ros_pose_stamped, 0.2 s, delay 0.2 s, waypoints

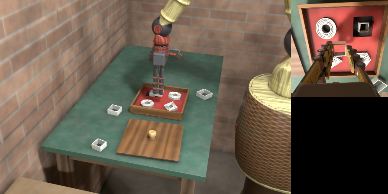R 557 -60 894, -1 0 -100, 12 -99 -1, 32. Base. Camera 154 1202 1601, 30 -81 -50, -93 -36 2
pose: {position: {x: 0.5567, y: -0.0598, z: 0.8941}, orientation: {x: -0.998, y: -0.062, z: 0.003, w: 0.003}}
gripper: {position: 0.0322}
base: {forward: 0.0000, left: 0.0000, turn_left: 0.000}

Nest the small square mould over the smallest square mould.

pose: {position: {x: 0.6097, y: -0.1251, z: 0.8801}, orientation: {x: -0.998, y: -0.060, z: 0.002, w: -0.001}}
gripper: {position: 0.0238}
base: {forward: 0.0005, left: 0.0001, turn_left: 0.000}
